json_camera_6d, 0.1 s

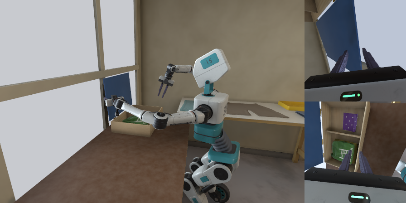R 76 -53 1474, -33 88 33, 91 39 -14, 29. L -342 -26 1314, -51 -18 84, -86 20 -47, 55. Base. Camera 631, 0 -96 -27
{"right": {"position": [0.076, -0.053, 1.474], "rotation": [0.253, -0.258, 0.932, 0.909, 0.394, -0.137], "gripper": 0.029}, "left": {"position": [-0.342, -0.026, 1.314], "rotation": [0.083, 0.965, 0.251, -0.859, 0.197, -0.473], "gripper": 0.055}, "base": [0.000, 0.000, 0.000]}

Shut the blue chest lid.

{"right": {"position": [0.076, -0.053, 1.474], "rotation": [0.252, -0.259, 0.932, 0.909, 0.394, -0.137], "gripper": 0.029}, "left": {"position": [-0.352, -0.029, 1.329], "rotation": [0.082, 0.965, 0.251, -0.858, 0.197, -0.475], "gripper": 0.055}, "base": [0.000, 0.000, 0.000]}
